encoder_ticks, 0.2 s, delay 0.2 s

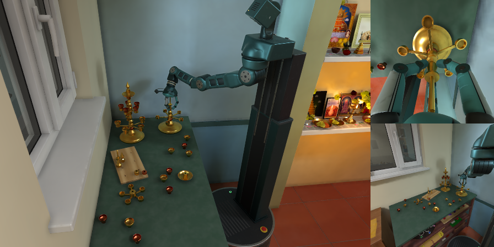R joints 74 59 36 39 -107 79, 297 -511 168, 0 1 -100, -81 -58 0, 22, tips 0 -19 153, 17 10 153, -17 10 153. Torso joints 680. Base. Camera 980 967 1019, -41 -75 -51, -89 46 3
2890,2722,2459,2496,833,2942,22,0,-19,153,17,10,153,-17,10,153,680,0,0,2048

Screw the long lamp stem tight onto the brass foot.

2890,2570,2777,2472,982,3388,4,0,-11,148,6,3,147,-6,3,147,680,0,0,2048
